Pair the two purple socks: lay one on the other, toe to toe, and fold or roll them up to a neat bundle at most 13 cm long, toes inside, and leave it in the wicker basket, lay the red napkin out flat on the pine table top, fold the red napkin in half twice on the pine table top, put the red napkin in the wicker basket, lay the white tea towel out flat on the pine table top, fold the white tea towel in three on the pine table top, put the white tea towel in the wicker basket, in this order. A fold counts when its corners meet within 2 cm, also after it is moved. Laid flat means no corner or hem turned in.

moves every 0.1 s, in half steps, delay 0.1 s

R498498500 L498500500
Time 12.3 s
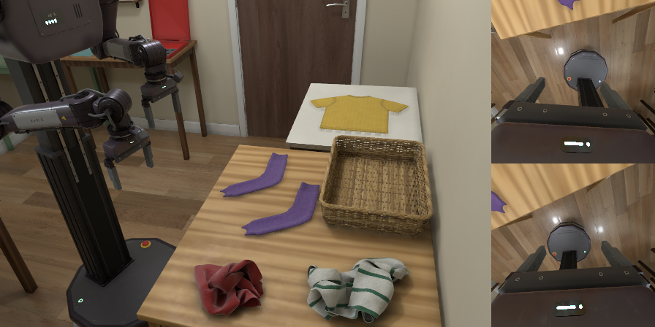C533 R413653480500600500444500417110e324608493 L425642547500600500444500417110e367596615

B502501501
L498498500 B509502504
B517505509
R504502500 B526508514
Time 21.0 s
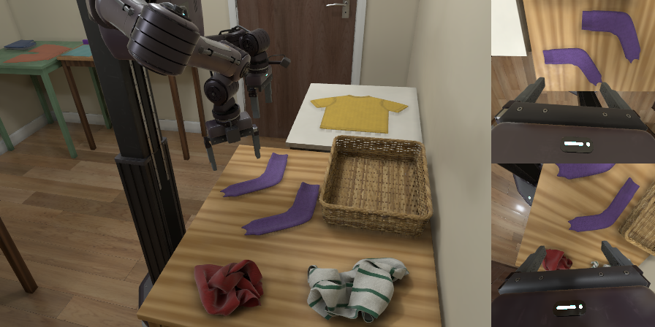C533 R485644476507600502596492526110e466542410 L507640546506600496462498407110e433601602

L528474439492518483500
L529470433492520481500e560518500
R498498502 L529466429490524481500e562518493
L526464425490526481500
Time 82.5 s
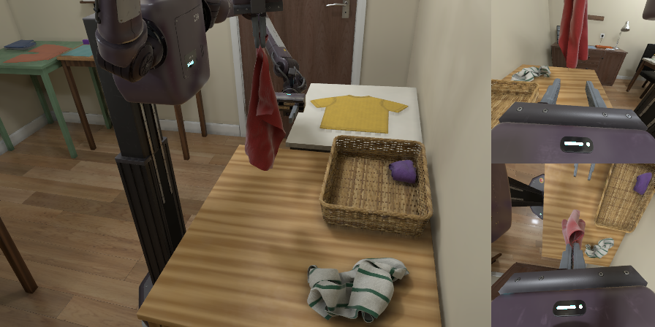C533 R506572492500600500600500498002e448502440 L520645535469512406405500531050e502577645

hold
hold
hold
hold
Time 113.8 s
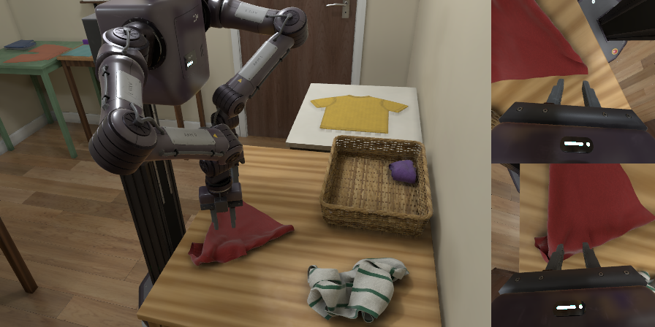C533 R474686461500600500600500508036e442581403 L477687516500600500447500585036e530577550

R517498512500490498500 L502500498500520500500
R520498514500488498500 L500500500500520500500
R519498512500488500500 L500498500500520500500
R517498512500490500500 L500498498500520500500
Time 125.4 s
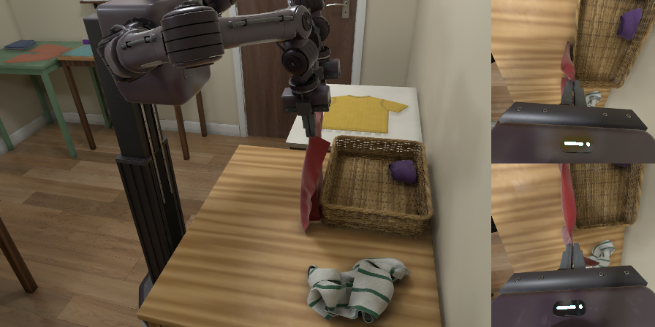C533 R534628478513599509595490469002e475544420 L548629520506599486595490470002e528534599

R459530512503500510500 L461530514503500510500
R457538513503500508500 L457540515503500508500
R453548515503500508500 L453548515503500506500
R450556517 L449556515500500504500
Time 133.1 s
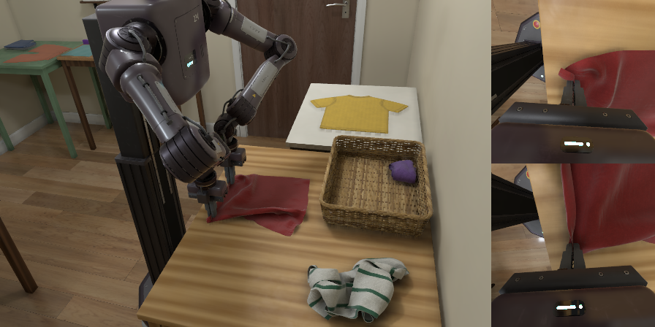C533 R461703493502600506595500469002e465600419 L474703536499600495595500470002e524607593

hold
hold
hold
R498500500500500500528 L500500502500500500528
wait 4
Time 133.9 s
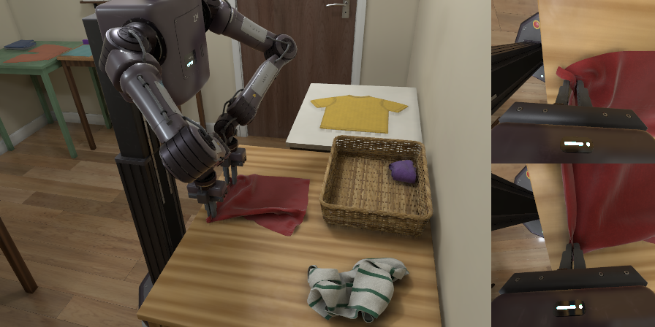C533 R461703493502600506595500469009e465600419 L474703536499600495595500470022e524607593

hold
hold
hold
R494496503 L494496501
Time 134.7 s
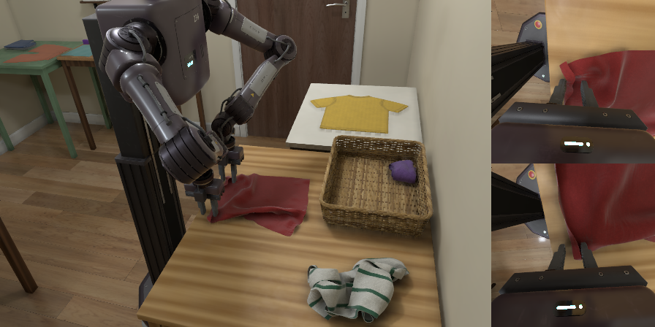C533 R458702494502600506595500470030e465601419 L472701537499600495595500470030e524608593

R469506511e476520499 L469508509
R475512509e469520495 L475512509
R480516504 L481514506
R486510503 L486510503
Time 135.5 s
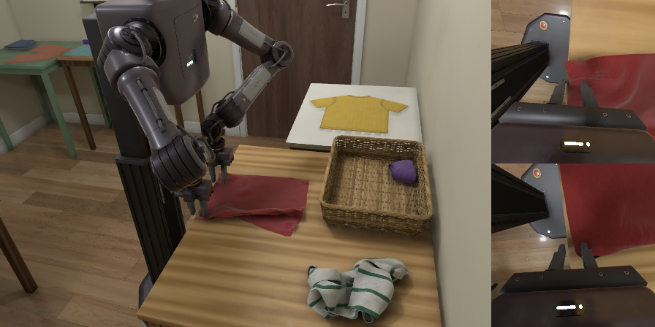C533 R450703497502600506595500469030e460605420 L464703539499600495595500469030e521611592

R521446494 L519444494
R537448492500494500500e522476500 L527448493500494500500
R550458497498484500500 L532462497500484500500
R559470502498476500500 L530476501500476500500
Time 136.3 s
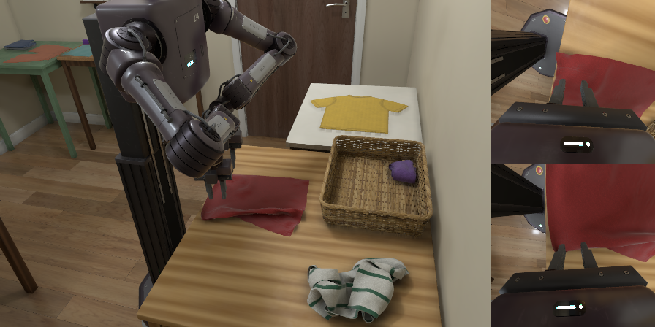C533 R468687496501600505600499494030e470597421 L473688539499600495600501494030e524606596

R561490508500462500500 L515496508500462500500e514474502
R561490508500462500500 L517494508500462500505
R561488510498464498500 L515494506502464502500
R559488510498464498500 L513494507502464502506e503490510
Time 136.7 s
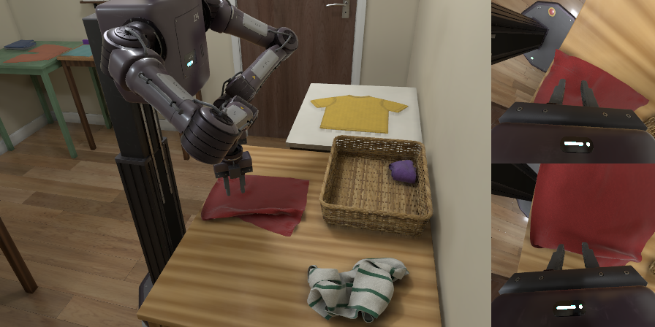C533 R482685498500600505597499523034e477593425 L477687541500600495597501523030e526603598

R559490510498464498500 L515496508502464500500e512478503
R562492518500464498503 L513496509502464500500e509482505
R561496530500464498500 L509496507502464500500e501494510
R561502542498462498500 L503498508502462500500e497504512
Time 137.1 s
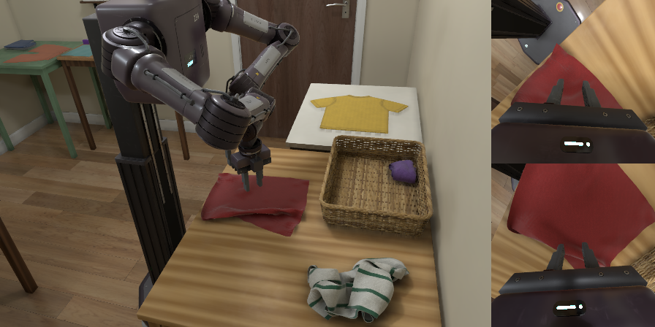C533 R496683501500600503587499549034e484589430 L481686542500600497587501549036e527600600

R562506554498462498500 L501502510500462500500e494502515
R562506558500464498500 L499502512502464500500
R563506560500464498500 L497500510502464500500
R560508558498462498500e535490581 L497502508502464500500e501498508
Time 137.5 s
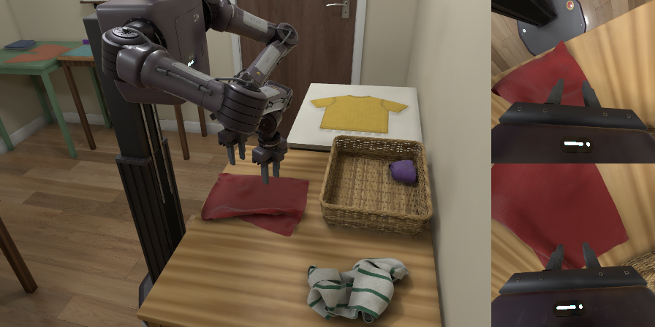C533 R511684512499600502569499572037e493588444 L481686544501600498569501572036e526600602

R560508558498462498500e529488583 L499502508500462502500e506484501
R560508556500464498500e521494580 L499500508500464502500
R558506554500466498500e515494581 L499500508502466500500
R547504543500472498500 L497502506502472500500
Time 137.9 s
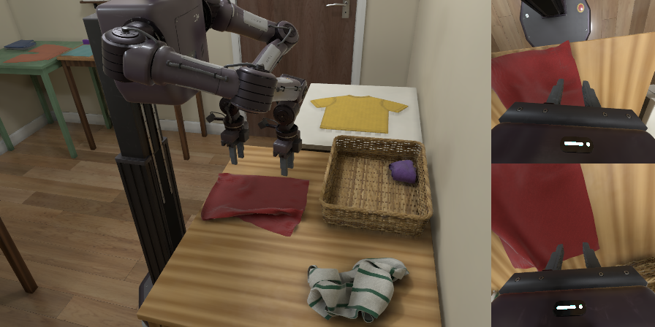C533 R525686525499600501546499589037e499586463 L482687546500600499546501589036e526599603

R531502529500480498500 L498500502500480500500
R518502514500490500500 L498498500500488500500
R507500505500496500500
hold
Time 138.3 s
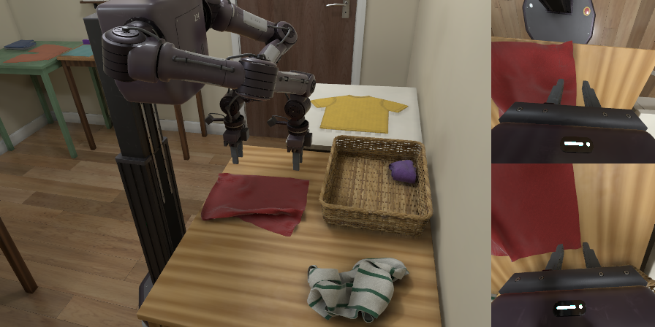C533 R533687532499600500531500595037e500585474 L482687548500600500531500595036e525600605

L498500498
hold
hold
hold
L496498498
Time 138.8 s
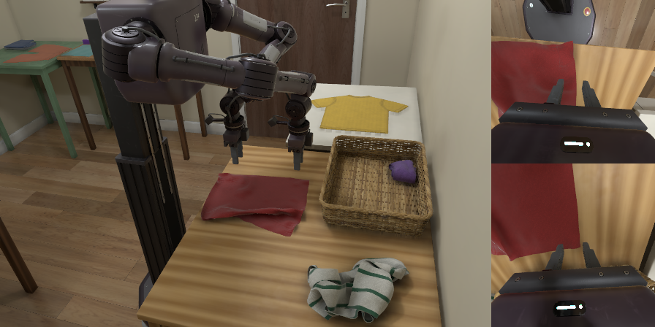C533 R533687532500600500531500595037e500585475 L482687548500600500530500595036e525600605

L496498496
hold
hold
hold
R496512500500498500500 L486512498500490500500
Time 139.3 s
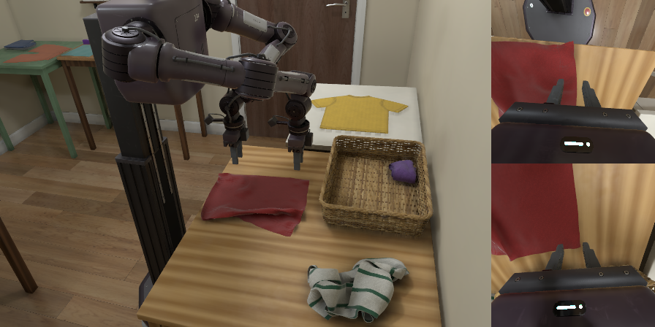C533 R533687532500600500531500595037e500585475 L481687547500600500530500595036e525600604

R496528502500494500500 L472528497500480500500
R494540503500492498500 L466540498500474500500
R494544503500492498500 L466546498502472500500
R496546502502494500500e486540518 L474548497502480500500
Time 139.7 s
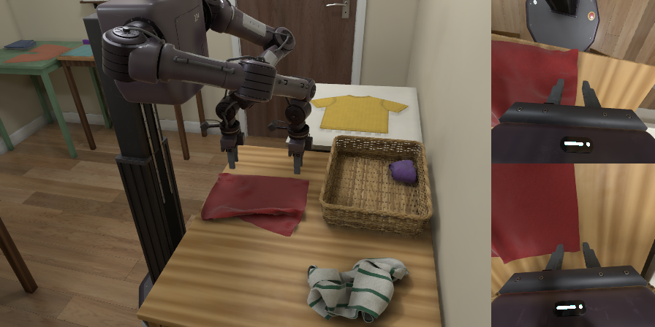C533 R533693533500600500527500596037e500588477 L477693547500600500518500598036e523605604

R498544500500496500500e482546516 L484544498500490500500
R498536498500498500500e484536516 L492536499
R498526500e487524513 L498526500500498498500
R498516498 L498516498
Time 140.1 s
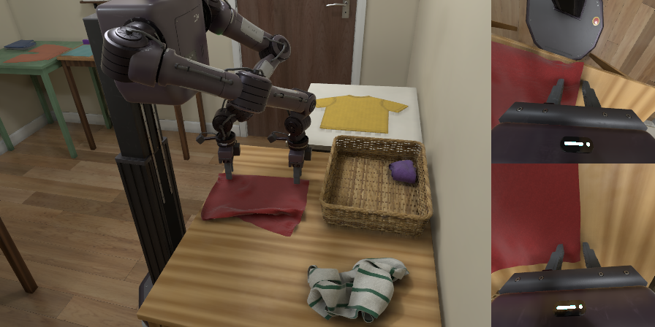C533 R533703533499600500524500597037e496596481 L473703547500600500508500600036e519610603

R496510498 L496510498
hold
R498510498500500500463 L498508500500500502464
hold
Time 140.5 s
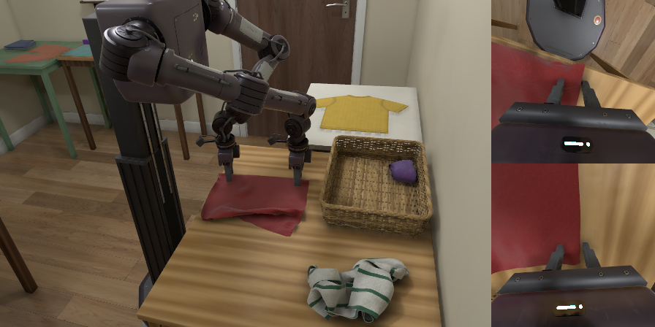C533 R533704533500600500524500597037e495597482 L473704547501600500507500600036e519610603

R496510498502500500500
hold
hold
hold
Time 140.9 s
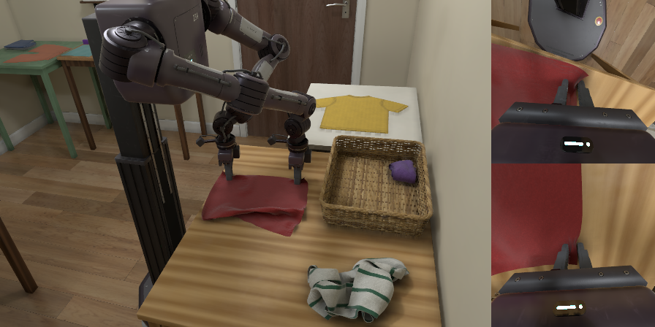C533 R533704533500600499524501597010e495597482 L473704546500600499507501600012e519609604

hold
hold
hold
hold
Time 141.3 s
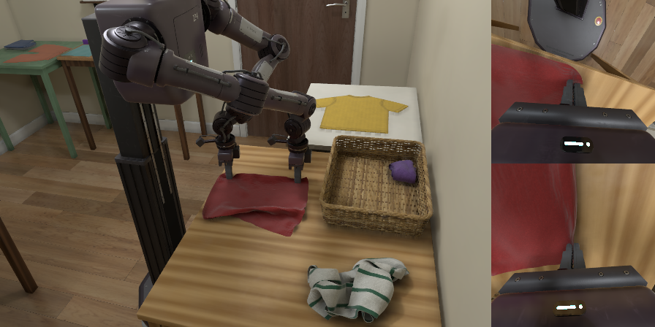C533 R533704533500600499524501597002e495597482 L473704546500600499507501600002e519610603

R498478502 L501478506
R498446500502502500500 L503444508502502500500
R503422488502506500500 L506420501502506498500e522478484
R501414476502512500500 L512416499502514498500e542456459
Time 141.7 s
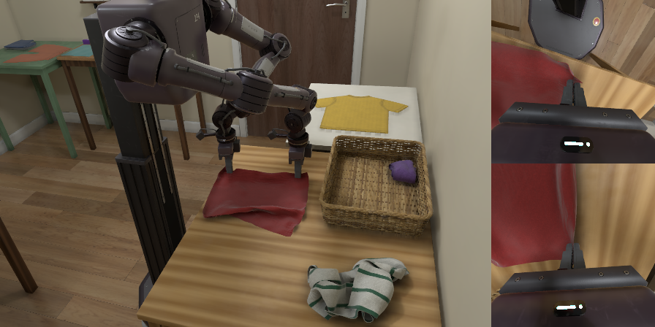C533 R533697533500600500525500597002e497595478 L474696547500600499508501600002e520609604

R505422457502520498500 L522424498504524498500e553436452
R512434444502528498500 L532434501504530498500e552418460
R516442438502532498500 L541442504504536498500e545406471
R514448438500534498500e498466442 L545448503504538496500e539406484
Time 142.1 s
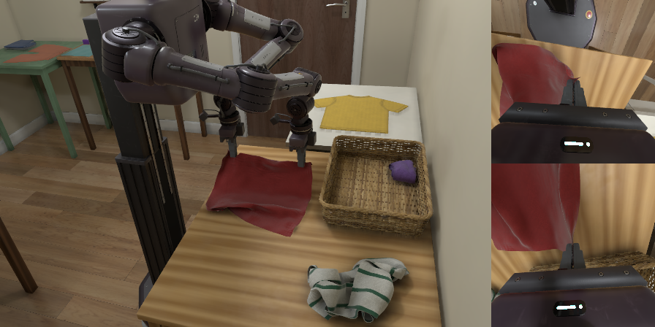C533 R535681523502600502541498591002e499587464 L480681547502600501527499596002e530596595

R510450439500534498500e496458446 L548450501504538496500e526414497
R508452439502534498500e494456442 L548450499504538496500e519414506
R508452439502534496500e490456447 L550452497502538498500e506420517
R506454441502534496500e489454453 L552454494502538498500e499434530
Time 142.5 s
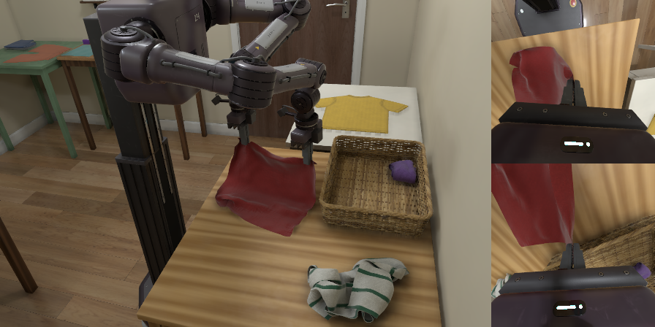C533 R538670510505600502563496577002e498579451 L491670548505600502554496584002e536576593

R502456443502534498500e487456457 L554456494502538496500
R500456446502534498500e483464458 L558456494502538496500
R500456448502534498500e482462460 L559456492504538496500e494474523
R500456448502534498500e482462464 L559458488504536496500e491462527
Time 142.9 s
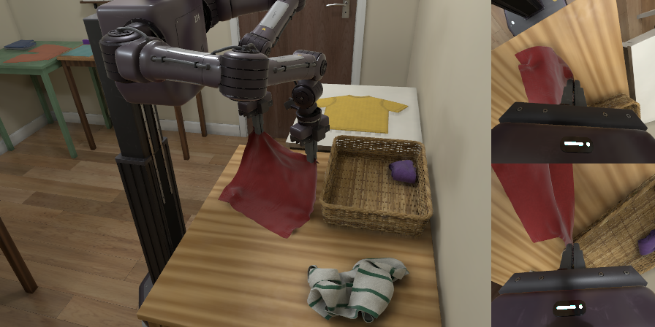C533 R539660497508600502581493558002e494569440 L504660546507600501576494565002e535563601

R499458450502534498500e478466466 L561458487502536498500e488454523
R495460452502534496500e479462470 L563458485502538498500e488448517
R493460456502534496500e477460472 L562460481502538496500e488446505
R494460458502534498500e478456478 L562460479502538496500e490458503
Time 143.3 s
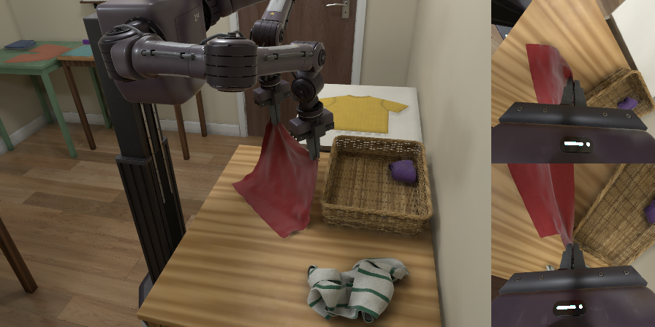C533 R539651486510599501593490535002e489560432 L518651543510600501591491541002e533554606

R494460458502534498500e478454482 L564460477502538496500e492472503
R494460462502534496500e478460484 L566460477502538496500
R494462466502534498500e480472486 L566460473502538496500
R495460468502534498500e481472488 L565460471504540496500
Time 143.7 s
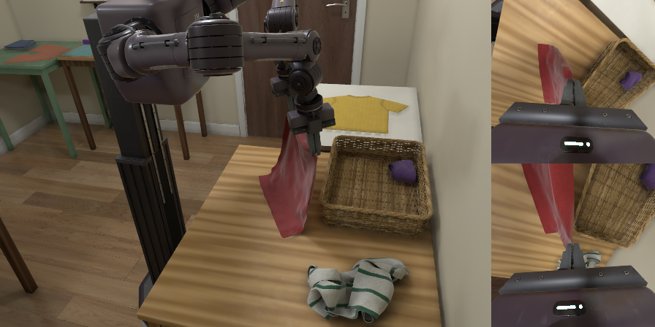C533 R538642478513599499599487509002e484551427 L533642538512599499598488514002e531546607

R493460471502534498500e479468488 L565462469504540496500
R491460471502534496500e479470490 L565460467502538496500
R491454477502532496500e479462496 L559454468502534496500
R494450479500528498500e482462502 L551448472502530496500
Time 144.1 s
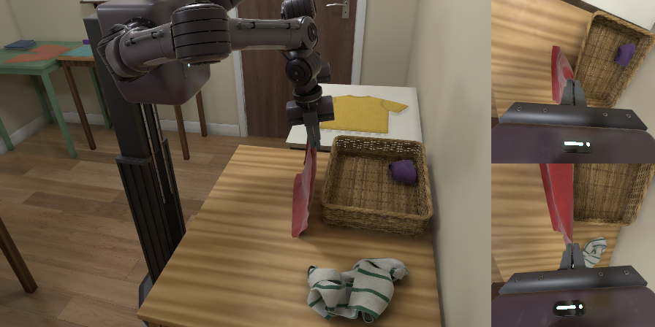C533 R537633471515599497597485483002e478544423 L548633531514599497598486484002e530541603

R495456487500520500500e486470503 L536456480502522498500
R495468492500512500500e492478505 L521468488500514498500
R498482498500506500500e498488504 L509484493
Re502498502 L502494498500502500500
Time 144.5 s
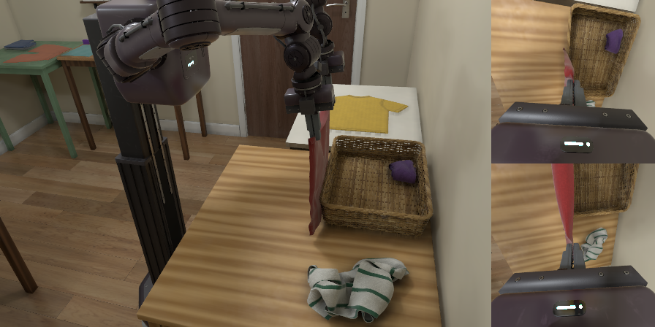C533 R537625468515599495594484470002e474536423 L555625527515599495594484470002e529537600

hold
hold
hold
hold
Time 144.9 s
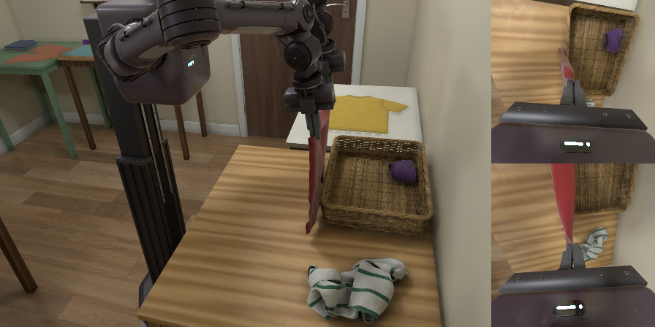C533 R537625469515599495594485470002e474536423 L556625526515599495594485470002e530536599

L496500502
hold
hold
hold
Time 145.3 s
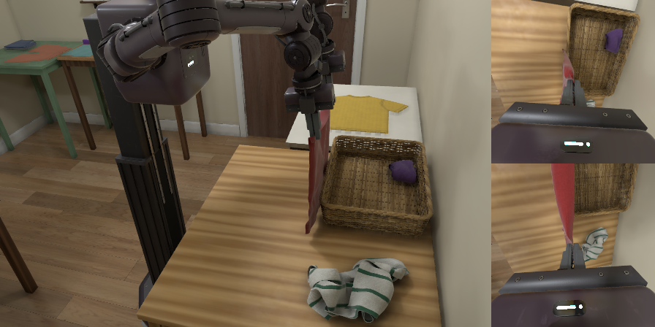C533 R537625469515599495594485470002e474536423 L555625527515599495594485470002e530537600

hold
hold
hold
hold
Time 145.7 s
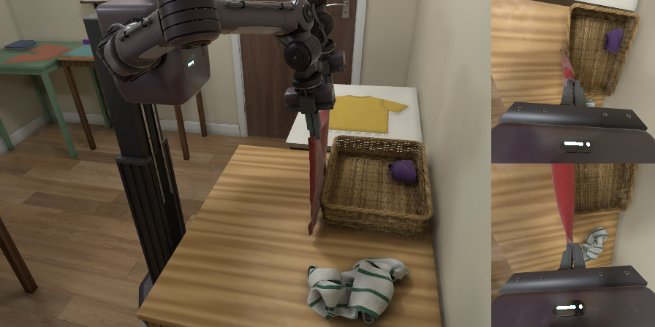C533 R537625469515599495594485470002e474536423 L555625527515599495594485470002e530537600

hold
hold
hold
hold
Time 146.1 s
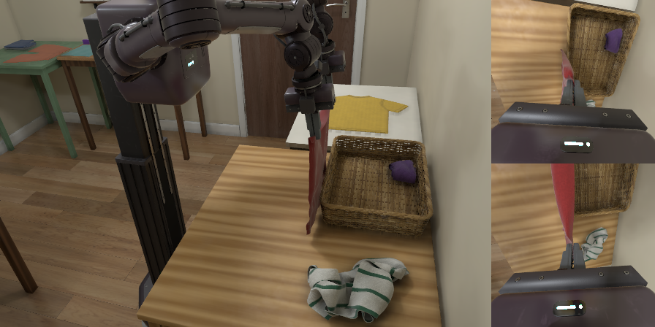C533 R537625469515599495594485470002e474536423 L555625527515599495594485470002e530537600

hold
hold
hold
hold
R488506503502500502500 L488506505500500502500
